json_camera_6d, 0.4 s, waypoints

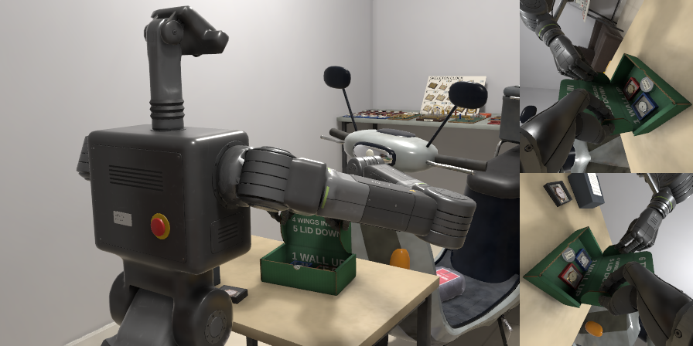R 213 137 1502, 32 72 62, -84 -8 53, 0, tips 16 39 124, 23 53 125, 5 53 124, -10 43 56, -22 41 51. L 62 125 1588, 29 71 65, -89 -6 46, 0, tips 16 -37 124, 23 -51 125, 6 -50 123, -10 -43 56, -22 -42 51. Base. Camera 1407, -4 -97 -22
{"right": {"position": [0.213, 0.137, 1.502], "rotation": [-0.432, 0.691, -0.580, -0.844, -0.084, 0.530], "gripper": 0.000, "thumb": [0.016, 0.039, 0.124], "index": [0.023, 0.053, 0.125], "middle": [0.005, 0.053, 0.124], "ring": [-0.010, 0.043, 0.056], "little": [-0.022, 0.041, 0.051]}, "left": {"position": [0.062, 0.125, 1.588], "rotation": [-0.363, 0.705, -0.609, -0.887, -0.061, 0.458], "gripper": 0.000, "thumb": [0.016, -0.037, 0.124], "index": [0.023, -0.051, 0.125], "middle": [0.006, -0.050, 0.123], "ring": [-0.010, -0.043, 0.056], "little": [-0.022, -0.042, 0.051]}, "base": [0.000, 0.000, 0.000]}

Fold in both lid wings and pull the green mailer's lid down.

{"right": {"position": [0.199, 0.165, 1.483], "rotation": [-0.337, 0.837, -0.431, -0.852, -0.077, 0.517], "gripper": 0.000, "thumb": [0.015, 0.053, 0.119], "index": [0.021, 0.044, 0.121], "middle": [0.005, 0.049, 0.122], "ring": [-0.011, 0.042, 0.056], "little": [-0.021, 0.041, 0.051]}, "left": {"position": [0.046, 0.154, 1.571], "rotation": [-0.305, 0.839, -0.451, -0.880, -0.066, 0.471], "gripper": 0.000, "thumb": [0.015, -0.051, 0.119], "index": [0.021, -0.044, 0.121], "middle": [0.006, -0.049, 0.122], "ring": [-0.010, -0.043, 0.056], "little": [-0.021, -0.041, 0.051]}, "base": [0.000, 0.000, 0.000]}
